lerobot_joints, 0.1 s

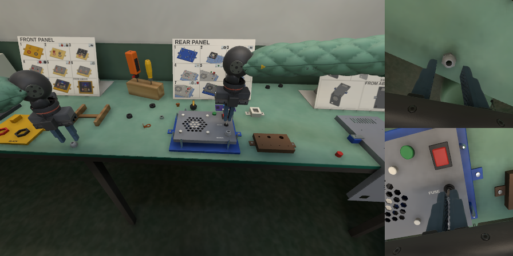R joints 107 42 -104 120 -81 81 -104, 642 -103 88, 0 0 -100, 1 -100 0, 5. L joints 105 87 -104 128 90 -89 55, 542 485 44, 0 0 -100, 25 -97 0, 36. Torso joints 481. Base. Head 3 41. Camera 143 7 468, 75 4 -66, 5 -100 0
{"right_j1.pos": 107.0, "right_j2.pos": 42.0, "right_j3.pos": -104.0, "right_j4.pos": 120.4, "right_j5.pos": -80.8, "right_j6.pos": 81.2, "right_j7.pos": -104.2, "right_grip.pos": 5, "left_j1.pos": 104.5, "left_j2.pos": 87.3, "left_j3.pos": -104.1, "left_j4.pos": 128.2, "left_j5.pos": 90.4, "left_j6.pos": -89.4, "left_j7.pos": 55.3, "left_grip.pos": 33, "t1.pos": 481.4, "forward.pos": 0.0, "left.pos": 0.0, "turn_left.pos": 0.0, "pan.pos": 3.0, "tilt.pos": 41.0}

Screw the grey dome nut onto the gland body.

{"right_j1.pos": 107.0, "right_j2.pos": 42.0, "right_j3.pos": -104.0, "right_j4.pos": 120.4, "right_j5.pos": -80.8, "right_j6.pos": 81.2, "right_j7.pos": -104.2, "right_grip.pos": 5, "left_j1.pos": 103.8, "left_j2.pos": 87.3, "left_j3.pos": -104.3, "left_j4.pos": 128.2, "left_j5.pos": 89.8, "left_j6.pos": -88.7, "left_j7.pos": 54.8, "left_grip.pos": 33, "t1.pos": 481.4, "forward.pos": 0.0, "left.pos": 0.0, "turn_left.pos": 0.0, "pan.pos": 3.1, "tilt.pos": 41.0}
